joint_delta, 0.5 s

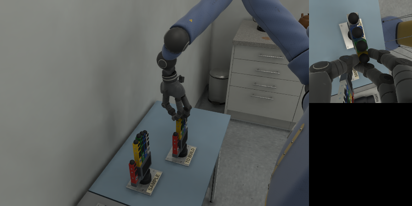R joints 130 23 -116 119 -67 35 12, 594 -48 266, -14 -5 -99, -98 17 13, 0, tips 0 -13 174, 15 23 178, -15 -5 172. Torso joints 631. Base. Camera 176 768 941, 45 -70 -55, -85 -52 -4

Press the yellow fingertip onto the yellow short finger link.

R491499492503509487504500t500528482i500467487m500488492 B500500500
